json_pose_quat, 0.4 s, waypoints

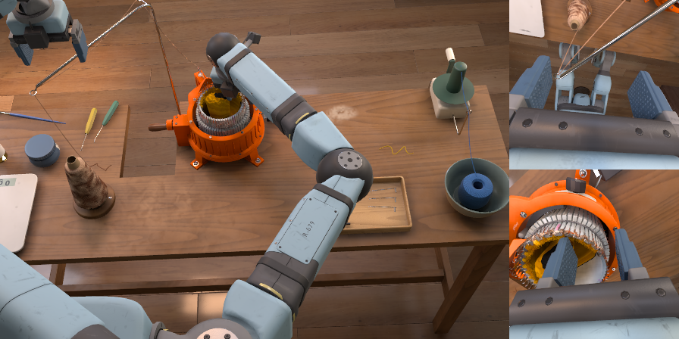R 761 -301 926, 13 -14 -98, -36 -93 9, 48. L 628 27 1228, 0 0 -100, 0 -100 0, 94. Camera -175 -382 2021, 55 4 -84, -2 -100 -6
{"right": {"position": [0.761, -0.301, 0.926], "rotation": [0.060, 0.979, -0.177, 0.079], "gripper": 0.048}, "left": {"position": [0.628, 0.027, 1.228], "rotation": [0.000, -1.000, 0.000, 0.000], "gripper": 0.094}}

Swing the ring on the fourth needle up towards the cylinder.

{"right": {"position": [0.763, -0.290, 0.935], "rotation": [0.034, 0.963, -0.265, 0.042], "gripper": 0.010}}
